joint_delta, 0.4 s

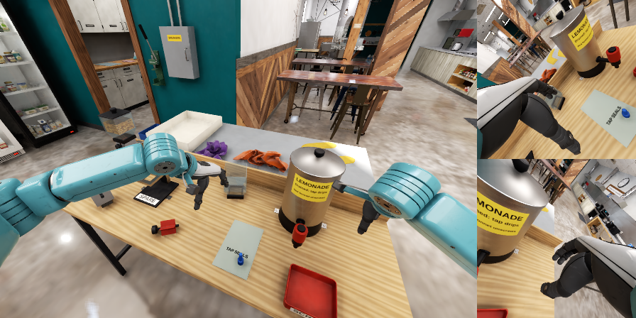R joints 55 38 -49 118 27 -115 81, 482 -241 1064, 0 -1 -100, 81 -58 1, 53, tips 15 14 125, 24 82 126, 6 83 125. L joints 67 52 -65 116 56 -69 36, 490 183 1063, 1 0 -100, -91 42 -1, 96, tips 15 12 123, 24 -105 124, 6 -106 125. Torso joints 395. Base. Camera 127 19 1468, 80 18 -58, 22 -98 0

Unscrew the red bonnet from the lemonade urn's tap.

R746454193395702501861507t500495500i500503500m500501500 L499499500501498499502500i499500500 B500500500
